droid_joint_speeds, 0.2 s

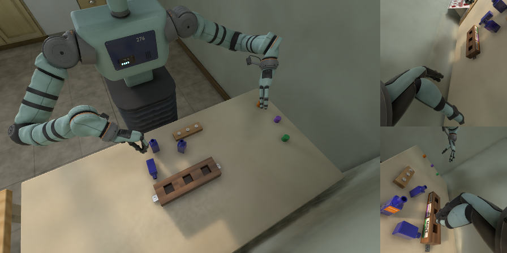R joints 35 52 -25 129 83 -76 15, 430 -118 156, 29 11 -95, 40 89 22, 0, tips 13 35 105, 20 42 105, 6 42 105. L joints 10 62 17 114 102 -78 -10, 466 381 202, 39 3 -92, -66 71 -26, 81, tips 13 10 103, 18 -89 104, 3 -90 105. Torso joints 284. Base. Camera 750 -101 724, -48 26 -83, 46 89 1

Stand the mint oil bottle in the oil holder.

[0.50, -0.05, -0.28, -0.87, 1.01, -0.15, -0.60, 0.75, -0.001, -0.100, 0.010, 0.007, 0.095, 0.009, 0.000, 0.092, 0.008, 0.01, 0.00, -0.01, -0.01, 0.00, 0.00, 0.00, 0.00, 0.000, 0.000, 0.000, 0.000, 0.000, 0.000, 0.000, 0.000, 0.000, 0.000, 0.000, 0.000, 0.00]
